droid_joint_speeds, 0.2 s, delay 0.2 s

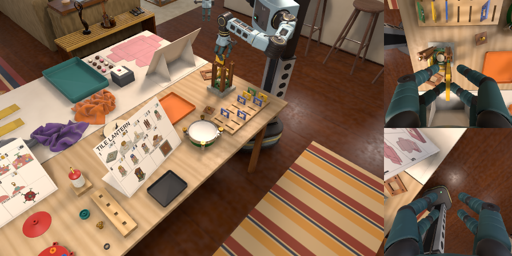R joints 98 82 -86 124 -83 99 -29, 379 -320 275, 1 0 -100, -31 -95 -1, 36, tips 19 -26 131, 19 26 131, -19 26 131, -19 -25 131. L joints 89 54 -77 111 -86 102 86, 442 210 283, 0 0 -100, 87 49 0, 30, tips 19 24 131, 19 -23 131, -19 -9 128, -19 9 127. Torso joints 745. Base. Camera 979 1539 1157, -17 -67 -72, -97 26 -1

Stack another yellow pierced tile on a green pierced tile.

[0.00, 0.00, 0.00, 0.00, 0.00, 0.00, 0.00, 0.68, 0.000, 0.000, 0.000, 0.000, 0.000, 0.000, 0.000, 0.000, 0.000, 0.000, 0.000, 0.000, -0.10, 0.03, -0.05, 0.05, -0.09, -0.11, 0.01, 0.73, 0.000, 0.000, 0.000, 0.000, 0.000, 0.000, 0.000, 0.000, 0.000, 0.000, 0.000, 0.000, 0.000, 0.000, 0.000, 0.00]
